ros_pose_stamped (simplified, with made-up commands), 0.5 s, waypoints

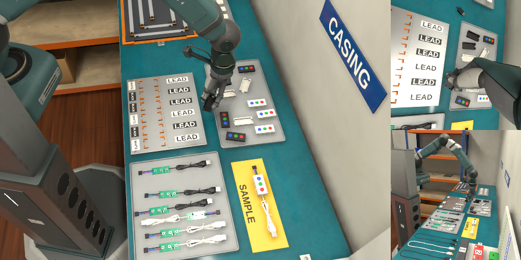R 177 -491 76, -58 15 -80, 77 -21 -60, 0, tips 43 60 112, 20 42 63, 5 44 117. Base. Camera -434 -565 846, 56 11 -82, 18 -98 -1
pose: {position: {x: 0.1767, y: -0.4913, z: 0.0755}, orientation: {x: -0.752, y: -0.578, z: 0.195, w: 0.248}}
gripper: {position: 0.0000}
thumb: {thumb_x: 0.0429, thumb_y: 0.0602, thumb_z: 0.1118}
index: {index_x: 0.0203, index_y: 0.0422, index_z: 0.0633}
middle: {middle_x: 0.0050, middle_y: 0.0441, middle_z: 0.1165}
base: {forward: 0.0000, left: 0.0000, turn_left: 0.000}

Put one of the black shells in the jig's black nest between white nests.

pose: {position: {x: 0.1098, y: -0.3498, z: 0.0556}, orientation: {x: -0.920, y: -0.230, z: 0.077, w: 0.308}}
thumb: {thumb_x: 0.0407, thumb_y: 0.0613, thumb_z: 0.1116}
index: {index_x: 0.0202, index_y: 0.0420, index_z: 0.0640}
middle: {middle_x: 0.0050, middle_y: 0.0441, middle_z: 0.1163}
base: {forward: 0.0001, left: 0.0000, turn_left: 0.000}
